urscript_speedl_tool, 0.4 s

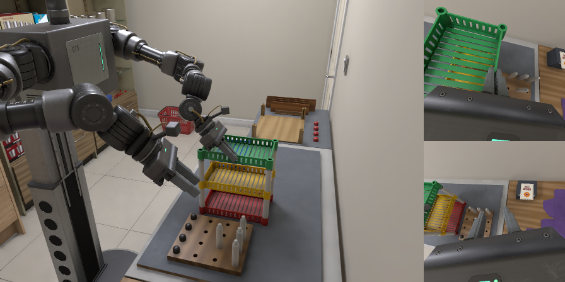R -45 418 613, 71 71 3, 4 0 -100, 38. L 67 514 917, 67 71 -20, -29 0 -96, 4. Base. Camera 781, 0 45 90, 100 1 0

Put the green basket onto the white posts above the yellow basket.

speedl(in_tool([0.000, 0.000, 0.000, 0.00, 0.00, 0.00]), a=5) # right
rq_move(167) # right
speedl(in_tool([-0.016, 0.000, 0.016, 0.00, 0.00, 0.00]), a=5) # left
rq_move(255) # left
set_base([0.000, 0.000, 0.000])
